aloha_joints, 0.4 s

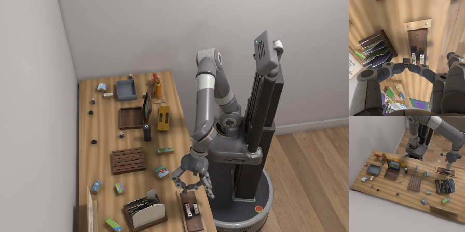R joints 2 20 87 105 -54 70 -107, 261 501 136, 20 28 -94, -98 -4 -22, 7, tips 0 -18 158, 30 106 171, 0 13 160, -30 110 169. Torso joints 514. Base. Camera 254 1374 1433, 5 -71 -71, -100 -8 1
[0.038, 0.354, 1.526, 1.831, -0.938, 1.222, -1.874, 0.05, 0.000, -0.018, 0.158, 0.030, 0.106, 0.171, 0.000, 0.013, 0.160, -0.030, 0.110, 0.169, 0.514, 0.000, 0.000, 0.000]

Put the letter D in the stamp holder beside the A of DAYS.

[-0.310, 0.499, 1.358, 1.695, -1.148, 1.562, -2.054, 0.00, 0.000, -0.015, 0.157, 0.030, 0.106, 0.171, 0.000, 0.009, 0.158, -0.030, 0.114, 0.165, 0.514, 0.000, 0.000, 0.000]
